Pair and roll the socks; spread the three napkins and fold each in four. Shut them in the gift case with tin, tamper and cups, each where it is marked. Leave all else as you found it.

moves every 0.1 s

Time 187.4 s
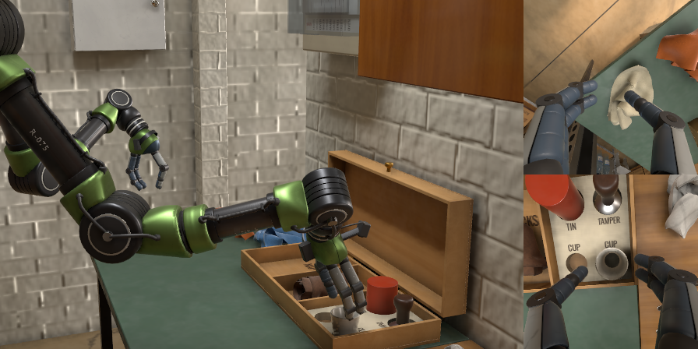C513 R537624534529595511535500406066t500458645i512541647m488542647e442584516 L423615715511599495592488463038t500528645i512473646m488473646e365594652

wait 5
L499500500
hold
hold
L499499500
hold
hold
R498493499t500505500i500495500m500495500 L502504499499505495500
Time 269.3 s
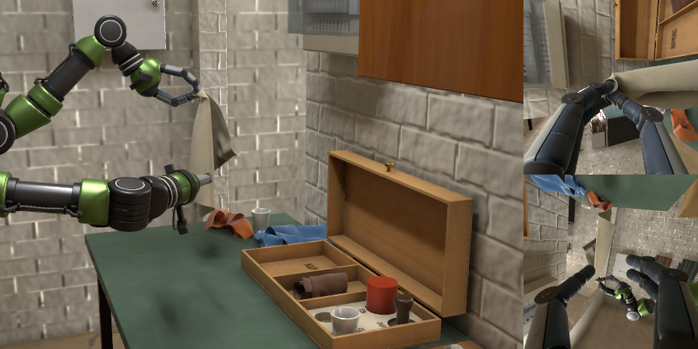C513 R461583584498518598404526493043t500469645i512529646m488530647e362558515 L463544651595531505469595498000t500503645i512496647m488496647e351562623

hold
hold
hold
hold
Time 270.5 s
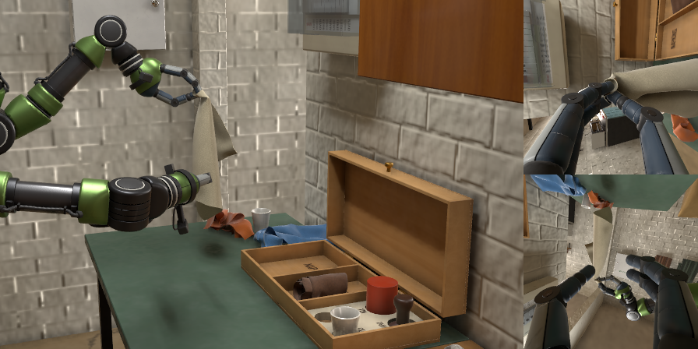C513 R461583584498518598404526493043t500469645i512529646m488530647e362558515 L463544651595531505469595498000t500503645i512496647m488496647e351562623

hold
hold
hold
hold
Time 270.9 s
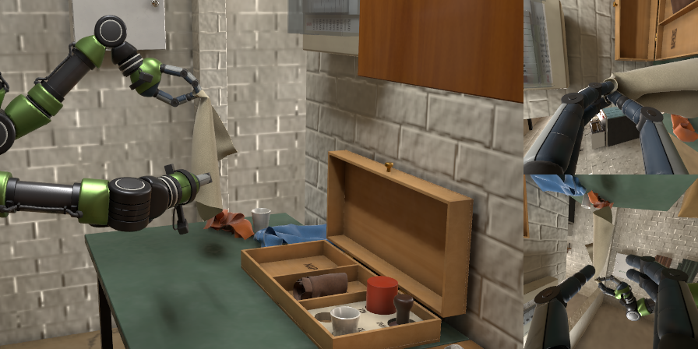C513 R461583584498518598404526493043t500469645i512529646m488530647e362558515 L463544651595531505469595498000t500503645i512496647m488496647e351562623

hold
hold
hold
hold
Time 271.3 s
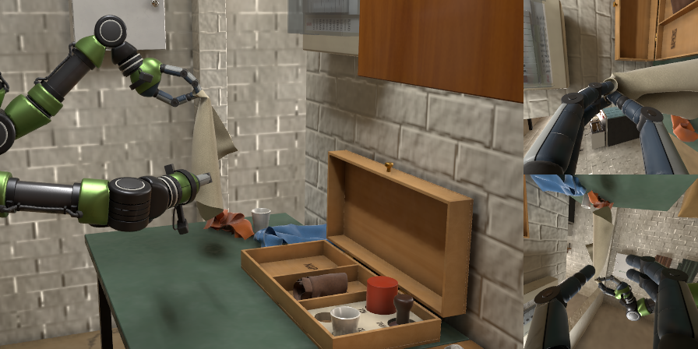C513 R461583584498518598404526493043t500469645i512529646m488530647e362558515 L463544651595531505469595498000t500503645i512496647m488496647e351562623

hold
hold
hold
hold
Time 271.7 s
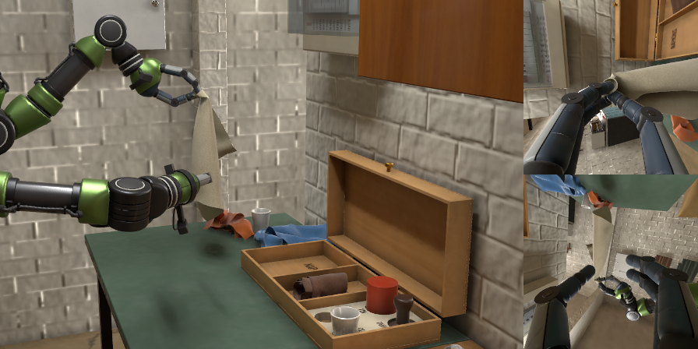C513 R461583584498518598404526493043t500469645i512529646m488530647e362558515 L463544651595531505469595498000t500503645i512496647m488496647e351562623

hold
hold
hold
hold
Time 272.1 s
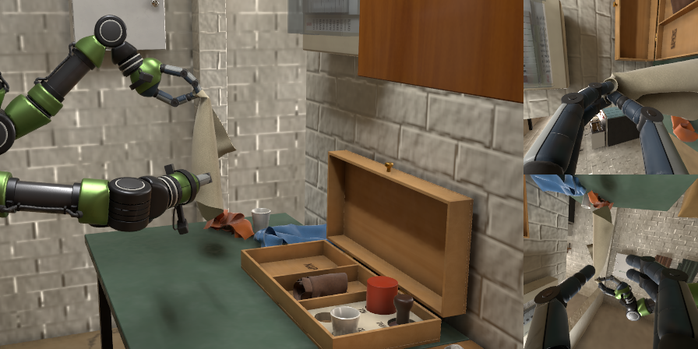C513 R461583584498518598404526493043t500469645i512529646m488530647e362558515 L463544651595531505469595498000t500503645i512496647m488496647e351562623

hold
hold
hold
hold
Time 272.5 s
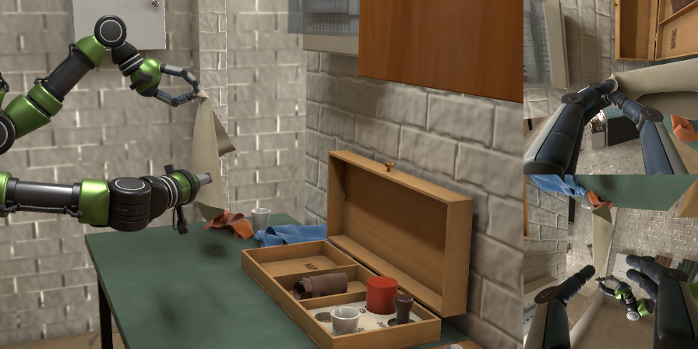C513 R461583584498518598404526493043t500469645i512529646m488530647e362558515 L463544651595531505469595498000t500503645i512496647m488496647e351562623

hold
hold
hold
hold
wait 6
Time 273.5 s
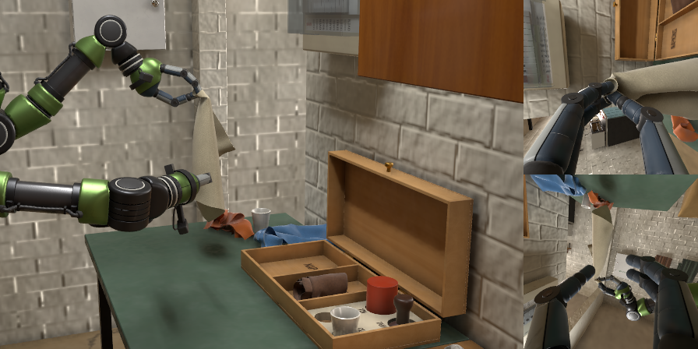C513 R461583584498518598404526493043t500469645i512529646m488530647e362558515 L463544651595531505469595498000t500503645i512496647m488496647e351562623

hold
hold
hold
hold
hold
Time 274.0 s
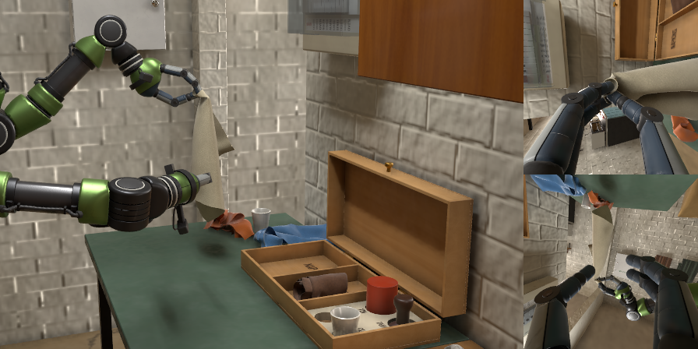C513 R461583584498518598404526493043t500469645i512529646m488530647e362558515 L463544651595531505469595498000t500503645i512496647m488496647e351562623

hold
hold
hold
hold
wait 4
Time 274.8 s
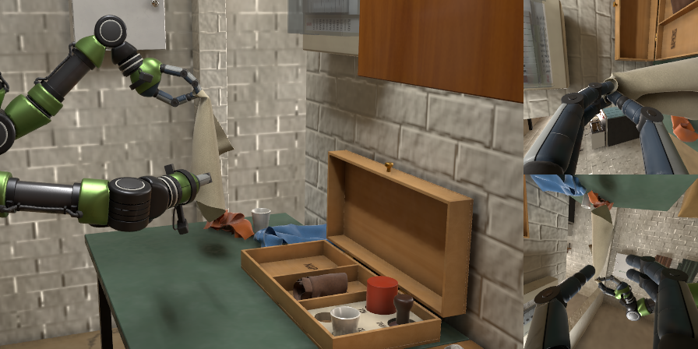C513 R461583584498518598404526493043t500469645i512529646m488530647e362558515 L463544651595531505469595498000t500503645i512496647m488496647e351562623

hold
hold
hold
hold
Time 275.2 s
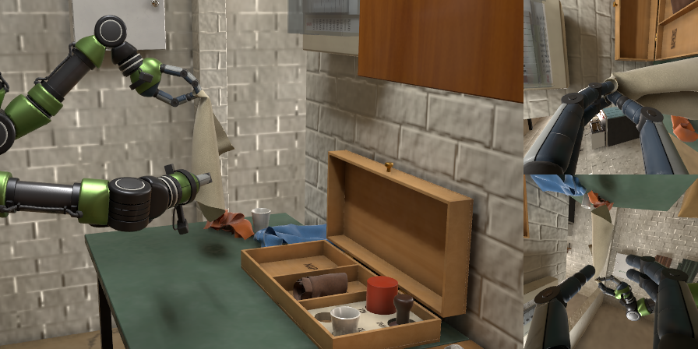C513 R461583584498518598404526493043t500469645i512529646m488530647e362558515 L463544651595531505469595498000t500503645i512496647m488496647e351562623

hold
hold
hold
hold
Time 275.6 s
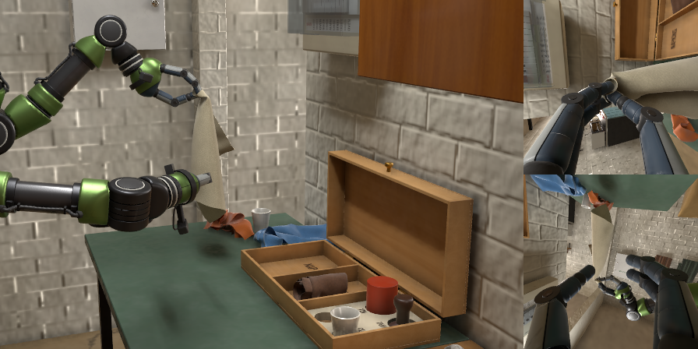C513 R461583584498518598404526493043t500469645i512529646m488530647e362558515 L463544651595531505469595498000t500503645i512496647m488496647e352562623

hold
hold
hold
hold
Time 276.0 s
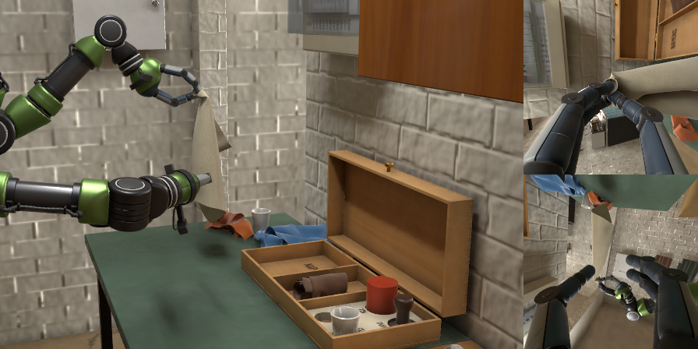C513 R461583584498518598404526493043t500469645i512529646m488530647e362558515 L463544651595531505469595498000t500503645i512496647m488496647e351562623

hold
hold
hold
hold
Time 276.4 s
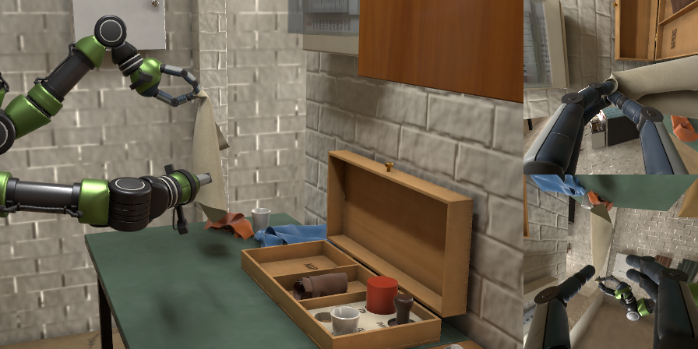C513 R461583584498518598404526493043t500469645i512529646m488530647e362558515 L463544651595531505469595498000t500503645i512496647m488496647e351562623

hold
hold
hold
hold
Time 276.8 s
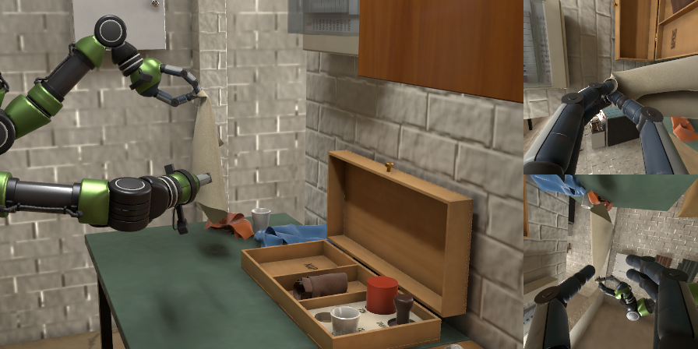C513 R461583584498518598404526493043t500469645i512529646m488530647e362558515 L463544651595531505469595498000t500503645i512496647m488496647e351562623

hold
hold
hold
hold
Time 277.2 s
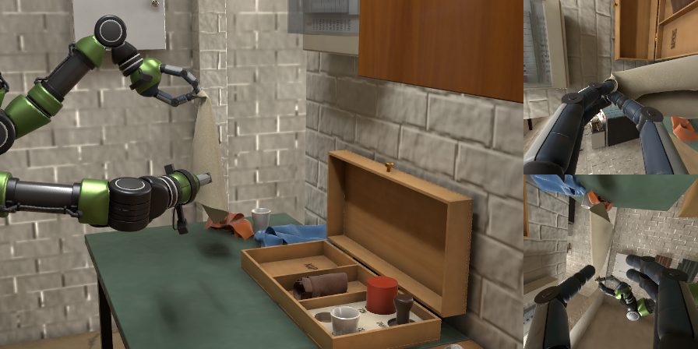C513 R461583584498518598404526493043t500469645i512529646m488530647e362558515 L463544651595531505469595498000t500503645i512496647m488496647e351562623

hold
hold
hold
hold
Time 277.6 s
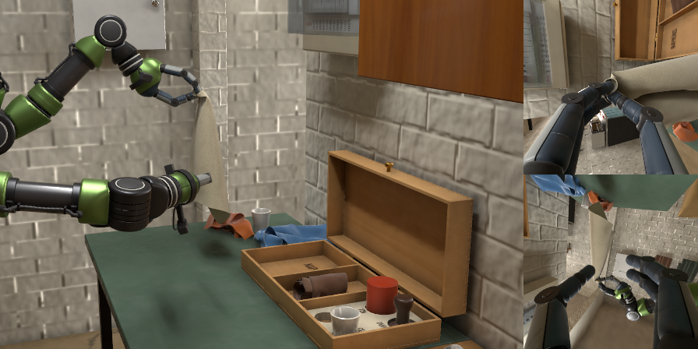C513 R461583584498518598404526493043t500469645i512529646m488530647e362558515 L463544651595531505469595498000t500503645i512496647m488496647e351562623

hold
hold
hold
hold
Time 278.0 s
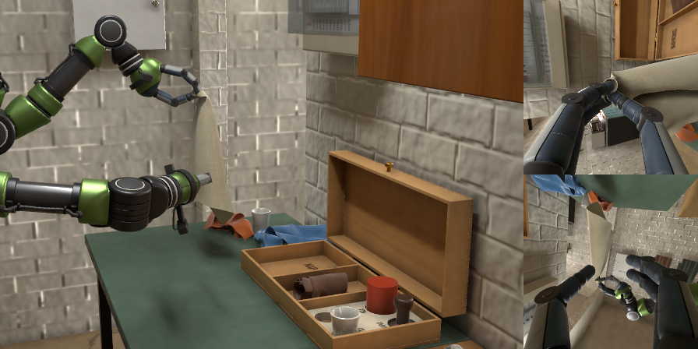C513 R461583584498518598404526493043t500469645i512529646m488530647e362558515 L463544651595531505469595498000t500503645i512497647m488496647e351562623

hold
hold
hold
hold
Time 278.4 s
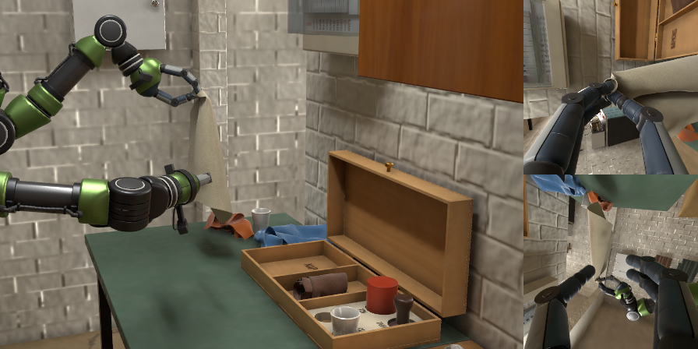C513 R461583584498518598404526493043t500469645i512529646m488530647e362558515 L463544651595531505469595498000t500503645i512497647m488496647e351562623

hold
hold
hold
hold
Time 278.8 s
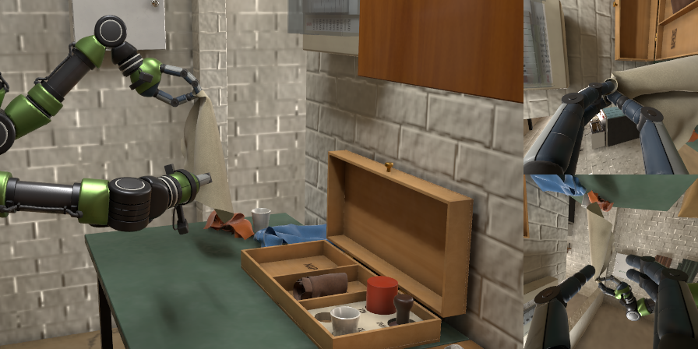C513 R461583584498518598404526493043t500469645i512529646m488530647e362558515 L463544651595531505469595498000t500503645i512497647m488496647e351562623

hold
hold
hold
hold
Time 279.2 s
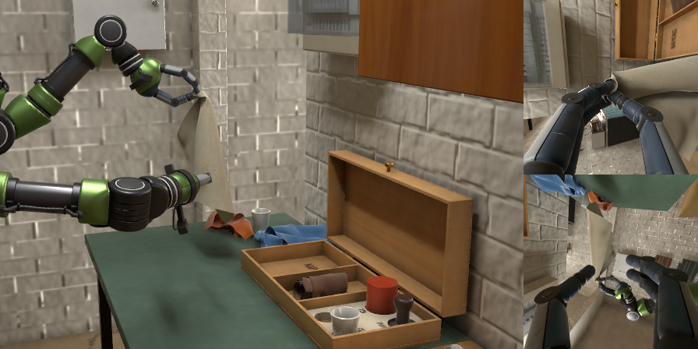C513 R461583584498518598404526493043t500469645i512529646m488530647e362558515 L463544651595531505469595498000t500503645i512497647m488496647e352562623

hold
hold
hold
hold
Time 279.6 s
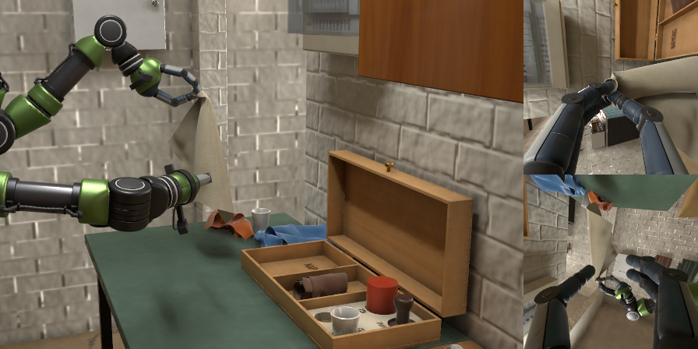C513 R461583584498518598404526493043t500469645i512529646m488530647e362558515 L463544651595531505469595498000t500503645i512497647m488496647e351562623

hold
hold
hold
hold
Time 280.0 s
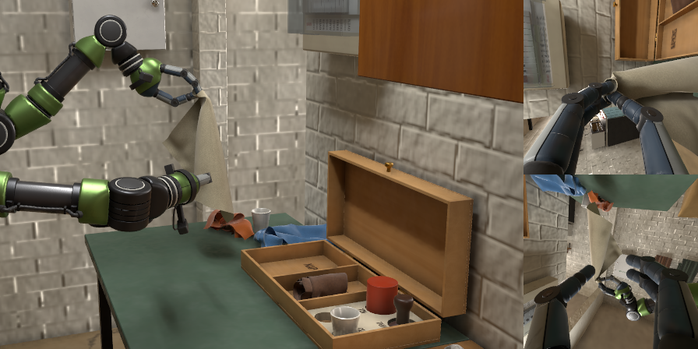C513 R461583584498518598404526493043t500469645i512529646m488530647e362558515 L463544651595531505469595498000t500503644i512497647m488496647e351562623

hold
hold
hold
hold
